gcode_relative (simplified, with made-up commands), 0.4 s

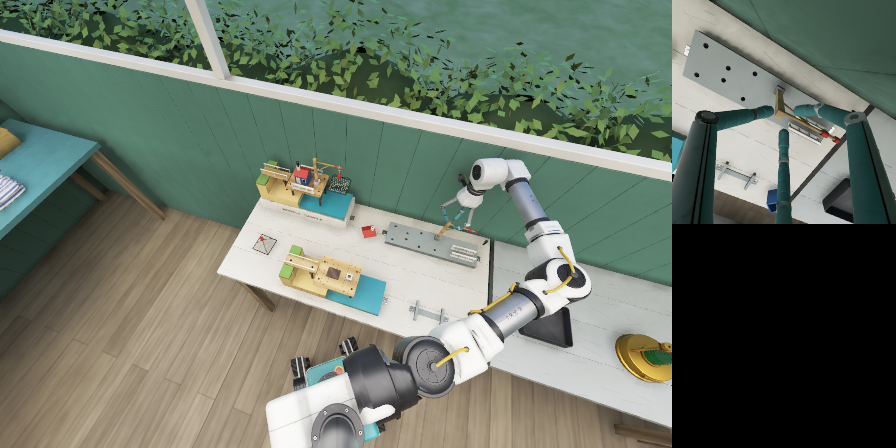R 434 -646 185, 0 0 -100, -59 -80 0, 31, tips 0 -22 199, 19 11 200, -19 11 199. Base. Camera 54 -34 1102, 48 -15 -86, -31 -95 -1

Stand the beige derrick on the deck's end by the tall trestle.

G91 G1 X0.0 Y0.0 Z-6.8
